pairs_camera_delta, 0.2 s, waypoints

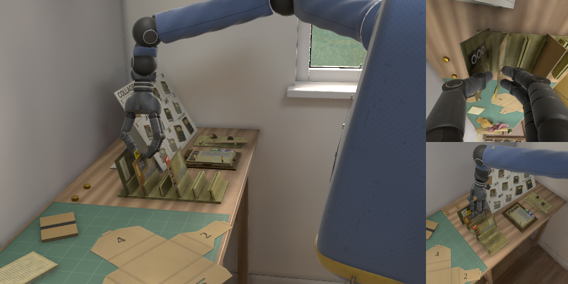R -213 28 1480, -3 100 1, 98 3 -19, 16, tips 0 -20 177, 15 19 178, -15 18 178. Base. Camera 654, -2 -94 -35

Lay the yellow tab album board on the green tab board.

position x=+1 y=+4 z=+1 rotation rx=+0.1 ry=+0.0 rz=+0.1 grip=-8 thumb thumb_x=+0 thumb_y=+5 thumb_z=+0 index index_x=+0 index_y=-5 index_z=+0 middle middle_x=+0 middle_y=-4 middle_z=+0 | base forward=+0 left=+0 turn_left=+0.0
